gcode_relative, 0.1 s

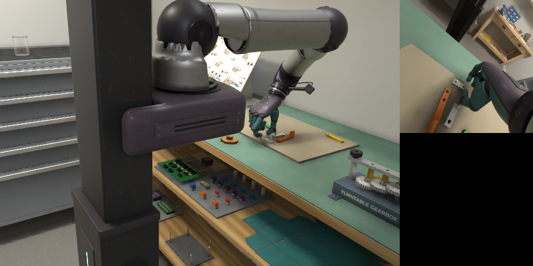R 485 195 870, -1 0 -100, -100 -4 1, 11, tips 17 29 106, 18 66 108, 6 43 74, -10 40 66, -21 39 59. Base. Camera -321 -604 1301, 53 77 -36, 83 -56 4

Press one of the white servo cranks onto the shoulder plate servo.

G91 G1 X0.0 Y0.0 Z-0.7 A0.0 B0.0 C0.0 S11.2
